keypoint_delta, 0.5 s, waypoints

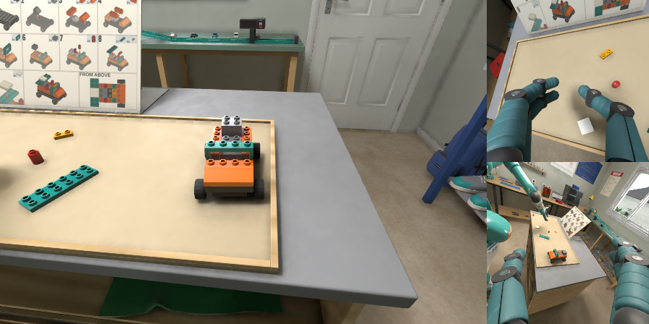R 257 -167 72, -82 23 53, 40 -43 81, 126, tips 0 -75 146, 12 74 147, -12 74 147. L -435 116 297, -26 75 61, 93 36 -3, 29, tips 0 25 145, 12 -22 147, -12 -21 146. Base. Head 5 35. Camera 240, 0 58 81, 100 0 0

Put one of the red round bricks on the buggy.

R500500500 L370496474489534436486524456t500499500i500498500m500498500 B500500500
